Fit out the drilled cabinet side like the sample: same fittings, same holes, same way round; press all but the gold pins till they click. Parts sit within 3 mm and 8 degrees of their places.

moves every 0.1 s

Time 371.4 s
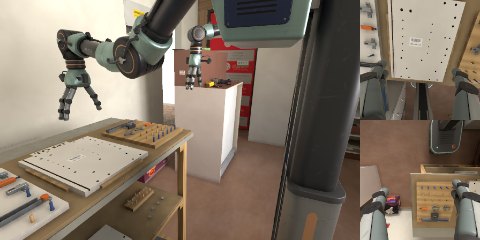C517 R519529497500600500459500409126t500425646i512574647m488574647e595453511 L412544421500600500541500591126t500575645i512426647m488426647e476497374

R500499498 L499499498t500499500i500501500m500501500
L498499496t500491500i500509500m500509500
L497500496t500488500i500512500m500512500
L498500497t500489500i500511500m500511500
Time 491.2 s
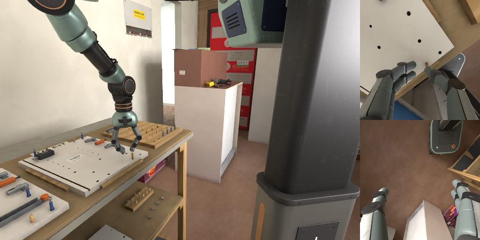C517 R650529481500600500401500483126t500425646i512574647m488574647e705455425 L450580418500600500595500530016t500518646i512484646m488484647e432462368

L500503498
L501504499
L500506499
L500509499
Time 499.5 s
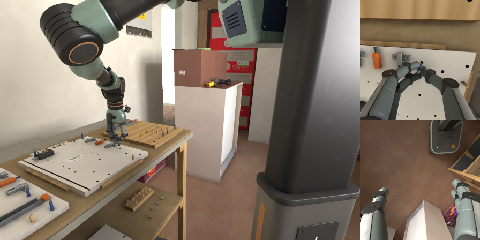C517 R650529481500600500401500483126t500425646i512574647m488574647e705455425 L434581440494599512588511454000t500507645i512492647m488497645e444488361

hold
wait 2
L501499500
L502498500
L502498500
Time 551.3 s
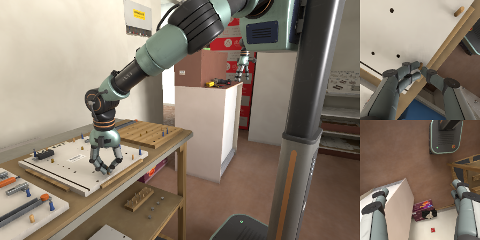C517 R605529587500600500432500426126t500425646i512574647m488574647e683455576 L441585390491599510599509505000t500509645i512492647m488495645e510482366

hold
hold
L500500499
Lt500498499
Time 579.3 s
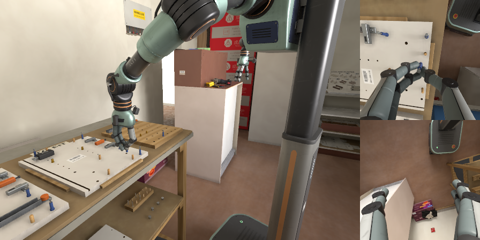C517 R605529587500600500432500426126t500425646i512574647m488574647e683455576 L449576411494599512588511454000t500506645i512490647m488497645e507475365

L451504472
L453504473t500497499i500506498m500501500
L453504473501500501500t500499500i500505498m500500501
L459505476
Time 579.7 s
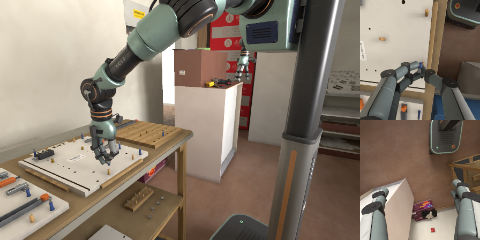C517 R605529587500600500432500426126t500425646i512574647m488574647e683455576 L440577392493599512588511454000t500506645i512491647m488496646e506473365

L466506479i500504498
L477507486t500497498i500505498m500501499
L486506491i500504498
L494504496t500497499
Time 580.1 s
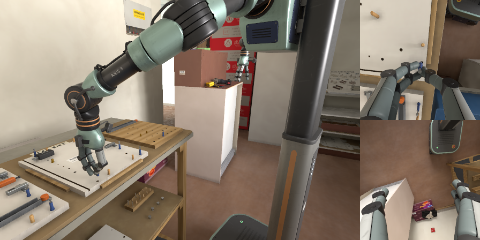C517 R605529587500600500432500426126t500425646i512574647m488574647e683455576 L435581380493599513588512454000t500507645i512491646m488497646e507481367

hold
hold
L501499499
hold
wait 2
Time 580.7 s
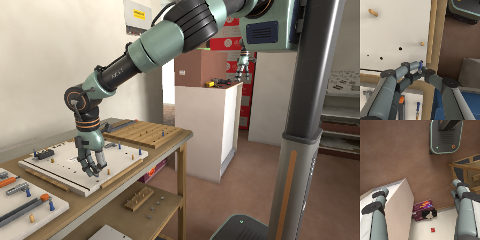C517 R605529587500600500432500426126t500425646i512574647m488574647e683455576 L435581380493599512588512454000t500507646i512491646m488496645e507481368

L502498500
hold
L501499499
hold
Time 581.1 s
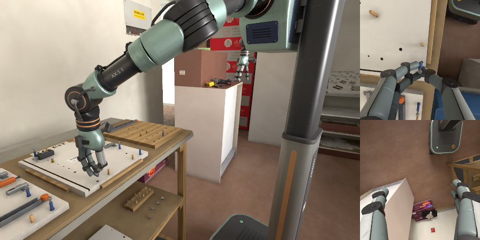C517 R605529587500600500432500426126t500425646i512574647m488574647e683455576 L435581381493599512588512454000t500507646i512491646m488496645e507481368

hold
L500499499498500500500
L500499500495500501500
L500499500492500502500
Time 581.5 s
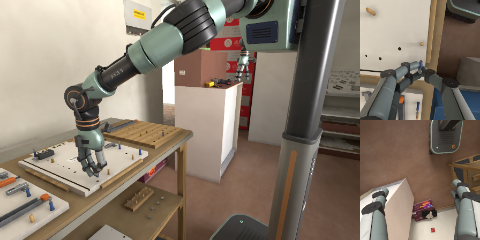C517 R605529587500600500432500426126t500425646i512574647m488574647e683455576 L435581380495600508588508454000t500507646i512491646m488496645e507483369

L500501500493500502500
L500503500495500501500
L500504499497500501500
L500504499
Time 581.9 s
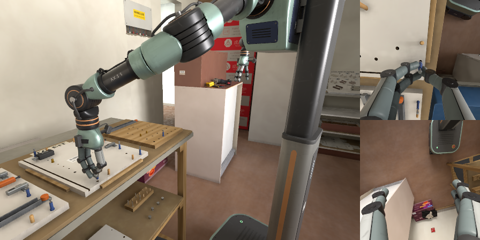C517 R605529587500600500432500426126t500425646i512574647m488574647e683455576 L435583380498600501588503453000t500507646i512491646m488496645e506487372

L501504498
L501504499
L501504499
L501504500
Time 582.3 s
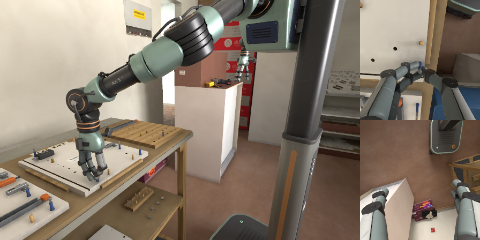C517 R605529587500600500432500426126t500425646i512574647m488574647e683455576 L435585380498600501588503453000t500507646i512491646m488496645e507489373

L500503499
L500503499
hold
hold
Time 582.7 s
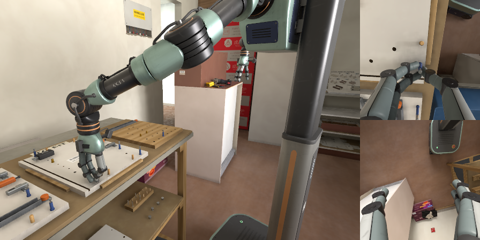C517 R605529587500600500432500426126t500425646i512574647m488574647e683455576 L435586380498600501588503453000t500507646i512491646m488496645e507490374

hold
Lt500498499i500502499
Lt500499500i500501500
Lt500501500i500499500m500499500
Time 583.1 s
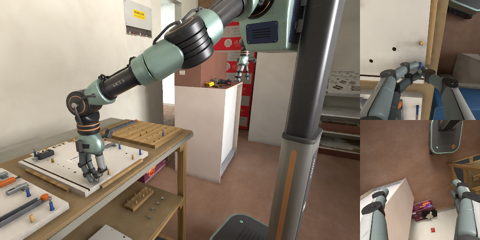C517 R605529587500600500432500426126t500425646i512574647m488574647e683455576 L435586380498600501588503453000t500507646i512490647m488496645e507490374

Lt500503500i500498500m500497500
Lt500504500i500496500m500495500
Lt500508500i500494500m500492501
Lt500508500i500494500m500491501
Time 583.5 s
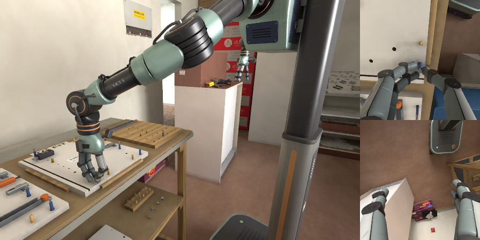C517 R605529587500600500432500426126t500425646i512574647m488574647e683455576 L435586380498600501588503453008t500513646i512485647m488490646e507490374

Li500498500m500493501
Lm500495500
hold
hold
L501498499
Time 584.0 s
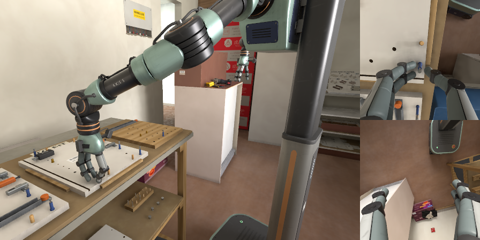C517 R605529587500600500432500426126t500425646i512574647m488574647e683455576 L435586380498600501588503453016t500517646i512484647m488484646e507490374

L500492500
L500477501499500499500
L500470504498500499500
L501480510
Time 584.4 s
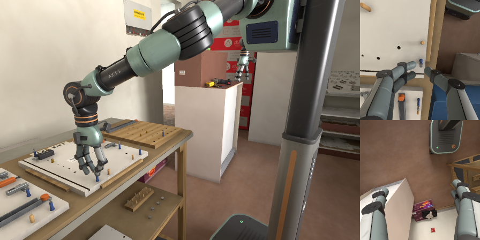C517 R605529587500600500432500426126t500425646i512574647m488574647e683455576 L434579381499600501588501453016t500517646i512484647m488484646e505484371

L501496513499500499500
L501505509
L501508502
L501512496
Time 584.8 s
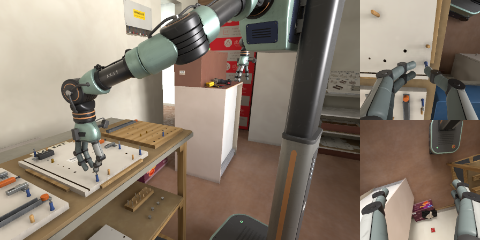C517 R605529587500600500432500426126t500425646i512574647m488574647e683455576 L432579384500600500588500453016t500517646i512484647m488484646e504488375

L501513495
L501512496
L500511498500499500500t500504502
Lt500506503
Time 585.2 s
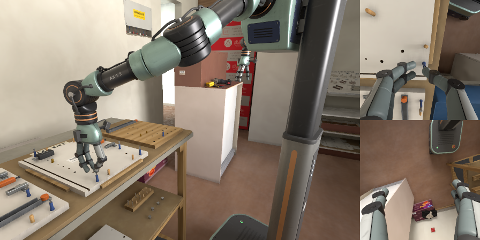C517 R607529587500600500432500426126t500425646i512574647m488574647e683455576 L433580384500600500588500453012t500513643i512484647m488484646e504490376

Lt500507504
L499507499t500516504i500492500m500492500
L500497500t500524504i500487500m500487501
L504490503t500526503
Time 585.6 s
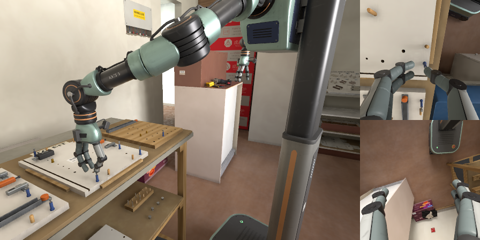C517 R606529587500600500432500426126t500425646i512574647m488574647e683455576 L433580384501600499589499454028t500523646i512479647m488478646e504489375

L513488513t500514501m500493500
L524491523t500499499
L535494533501501501500t500493499
L540496540
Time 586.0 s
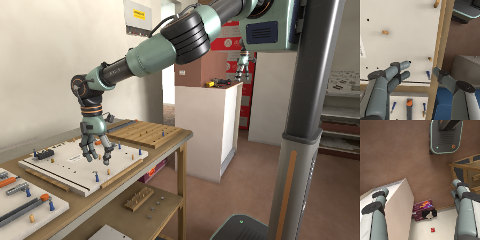C517 R605529586500600500432500426126t500425646i512574647m488574647e683455576 L434577393500600500589500454046t500535646i512472647m488472647e505489374

L542498543
L540499543501500500500
L540499542t500499500
L540499541501501500500
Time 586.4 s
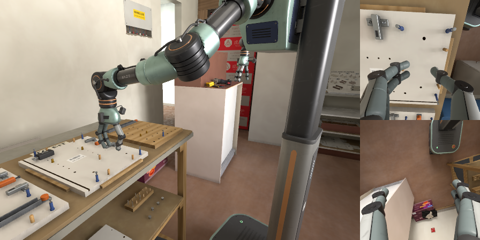C517 R605529587500600500432500426126t500425646i512574647m488574647e683455576 L437576421499600500588501453042t500530646i512471647m488471646e506500384

L541499541501501500500
L541499541
L541498542501501500500
L541499543
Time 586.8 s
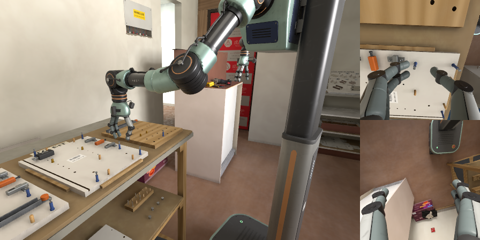C517 R605529587500600500432500426126t500425646i512574647m488574647e683455576 L439576445498600501588502452041t500530646i512471647m488471646e507511402

L540499542501500501500
L540499541501500501500
L541498541
L541499541501501500500
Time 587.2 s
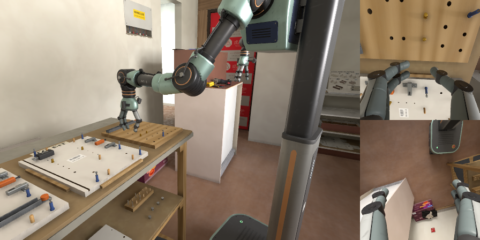C517 R605529587500600500432500426126t500425646i512574647m488574647e683455576 L442576467497600501588503452041t500530646i512471647m488471646e509517423

L540499541
L538499539
L532499533
L525500526501500500500
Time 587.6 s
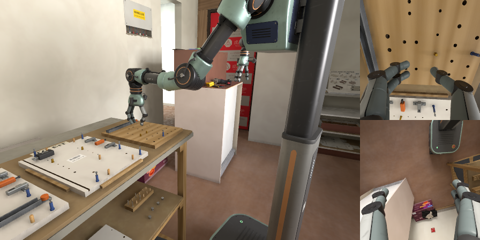C517 R605529587500600500432500426126t500425646i512574647m488574647e683455576 L445576492497600502587503451041t500530646i512471647m488471646e510515443

L517501517
L508502508
L503501503
hold
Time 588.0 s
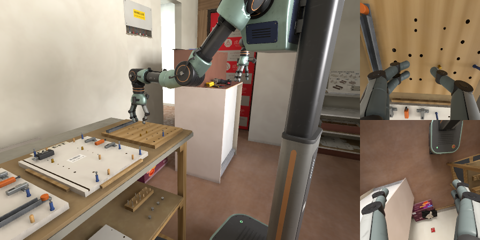C517 R605529587500600500432500426126t500425646i512574647m488574647e683455576 L445576500496600502587504451041t500530646i512471647m488471646e510513449

hold
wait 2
L499500498
L498500498
hold
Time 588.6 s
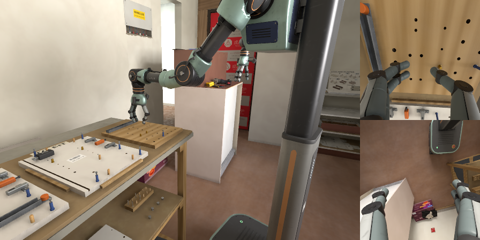C517 R605529587500600500432500426126t500425646i512574647m488574647e683455576 L445577499496600502587504451041t500530646i512471647m488471646e510513449

hold
L499499498
hold
B502501500
B512505502
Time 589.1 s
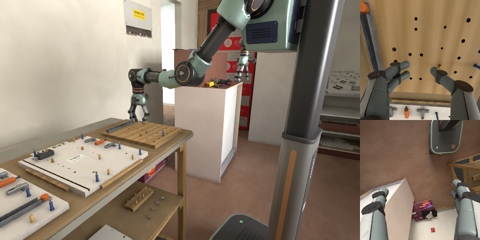C517 R605529587500600500432500426126t500425646i512574647m488574647e682455576 L445576499496600502587504451041t500530646i512471647m488471646e510513449

B526511505
B540516507
B548519508
B548519508
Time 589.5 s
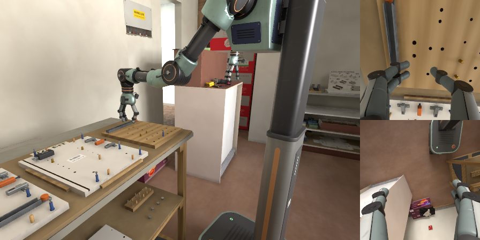C517 R586529593500600500434500425126t500425646i512574647m488574647e666455583 L427577502496600502588504453041t500530646i512471647m488471646e496513452

B542518508
B529512506
B513506503
hold
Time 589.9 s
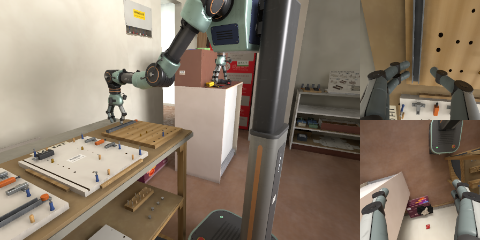C517 R570530597501600500435500424126t500425646i512574647m488574647e650454589 L414578503497600502589503454041t500530646i512471647m488471646e483514455

hold
hold
hold
hold
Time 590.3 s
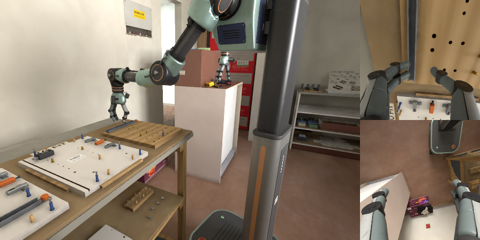C517 R575529596500600500435500424126t500425646i512574647m488574647e651455588 L417576503496600502589505454041t500530646i512471647m488471646e483513455

hold
hold
hold
hold
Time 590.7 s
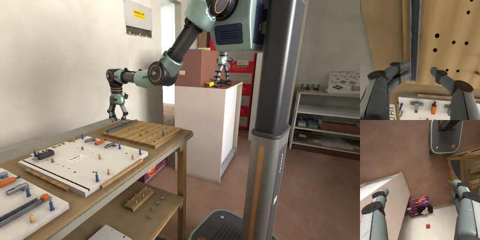C517 R573529597500600500435500424126t500425646i512574647m488574647e651455589 L416577503497600502589504454041t500530646i512471647m488471646e483513455

hold
L506504507
L513508515
L518511519
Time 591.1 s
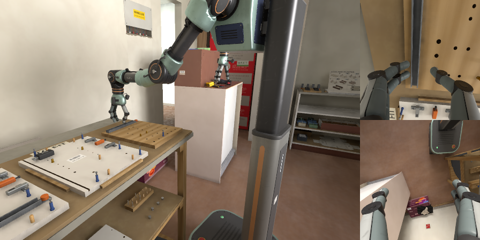C517 R573529596500600500435500424126t500425646i512574647m488574647e651455589 L417578507496600502589504454041t500530646i512471647m488471646e483512458

L520511519501501500500
L515509513
L508506506
L503503502
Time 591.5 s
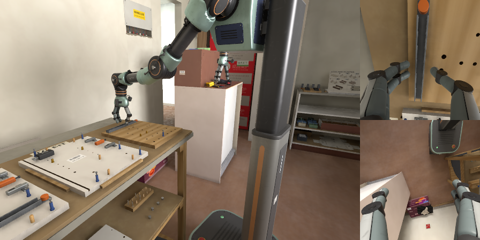C517 R573529597500600500435500424126t500425646i512574647m488574647e651455589 L418583516496600502588505454041t500530646i512471647m488471646e481507466

hold
hold
hold
L499503499500500501500t500495500i500504500m500504500
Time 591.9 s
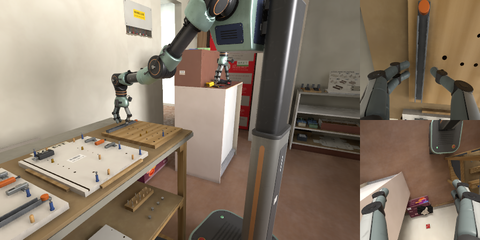C517 R573529597500600500435500424126t500425646i512574647m488574647e651455589 L417583516496600503588505454041t500530646i512471647m488471646e481507466

L499507499i500505500m500505500
L500508499t500495500i500505500
L499506498t500495500i500505500m500505500
L499504498t500495500i500505500m500505500
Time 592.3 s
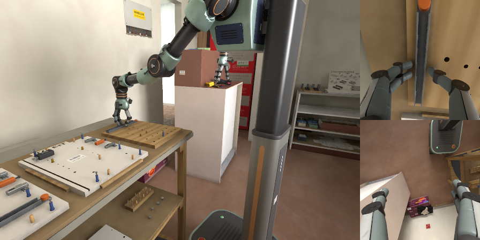C517 R573529597500600500435500424126t500425646i512574647m488574647e651455589 L417587516495600502588505454029t500523646i512477647m488477646e481506467

Lt500495500i500505500m500505500
Lt500495500i500505500m500505500
Lt500495500i500505500m500505500
Lt500494500i500505500m500505500
Lt500493497i500505498m500505498
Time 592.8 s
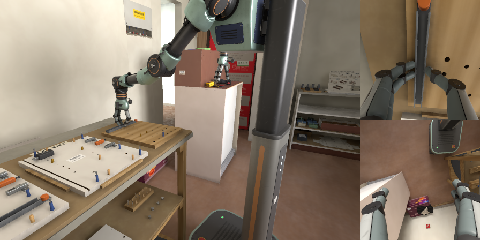C517 R573529597500600500435500424126t500425646i512574647m488574647e651455589 L417587516495600502588505454019t500518646i512482647m488482647e480506467

Lt500478489i500517493m500516493
Lt500465478i500527486m500527486
Lt500462475i500531484m500530484
L500499499m500531485
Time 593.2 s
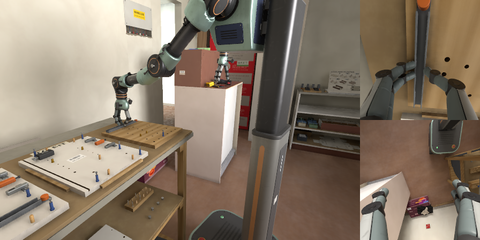C517 R573529597500600500435500424126t500425646i512574647m488574647e651455589 L417587516495600502588505454015t500515645i512483646m488483646e480506467

hold
hold
Lt500464477m500531484
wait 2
L500498500
hold
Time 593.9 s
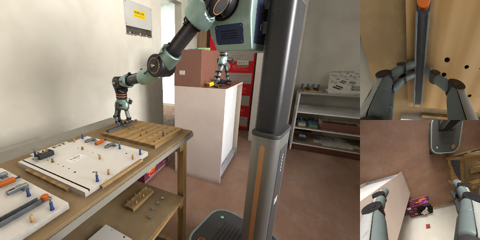C517 R573529597500600500435500424126t500425646i512574647m488574647e651455589 L418587516495600502588505454015t500515644i512483646m488483646e480505468

hold
L499494499
L499490499
L499486499
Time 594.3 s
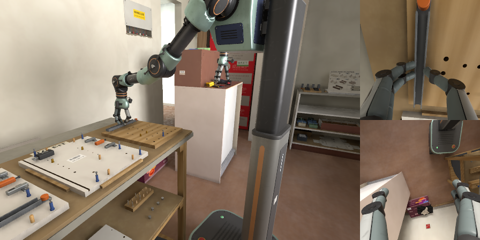C517 R573529597500600500435500424126t500425646i512574647m488574647e651455589 L417585516495600502588505454015t500515644i512483646m488483646e481506467

L498484497
L493485486
L486486473
L479490459
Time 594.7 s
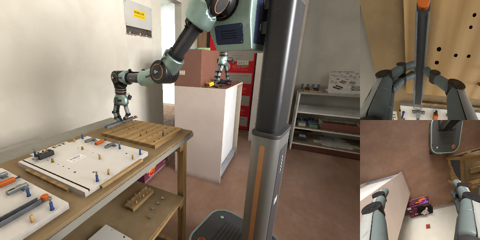C517 R573529597500600500435500424126t500425646i512574647m488574647e651455589 L418579511495600502588505454015t500515644i512483646m488483646e484512461

L473494450
L470497446
L470497447
L470498446
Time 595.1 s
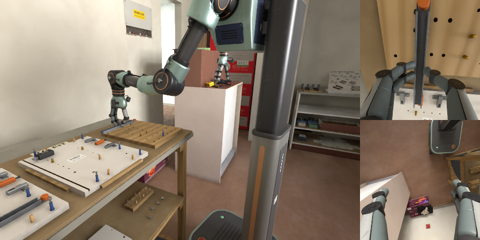C517 R573529596500600500435500424126t500425646i512574647m488574647e651455589 L423578484495600502588505453015t500515644i512483646m488483646e490521439

L471498448
L470498447
L471497447
L471497447501500500500
